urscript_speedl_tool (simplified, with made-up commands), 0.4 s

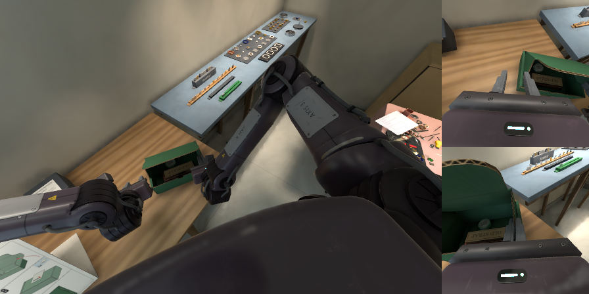R -83 592 351, -36 42 84, 93 5 37, 2. L -290 535 220, -33 64 69, 88 -7 48, 35. Base. Camera 698, 0 82 57, 100 0 0

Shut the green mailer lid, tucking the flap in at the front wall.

right: speedl(in_tool([0.000, -0.001, 0.000, 0.00, 0.00, 0.00]), a=5)
right: rq_move(255)
left: speedl(in_tool([0.117, 0.001, -0.038, 0.12, -0.12, -1.61]), a=5)
left: rq_move(135)
set_base([0.000, 0.000, 0.000])
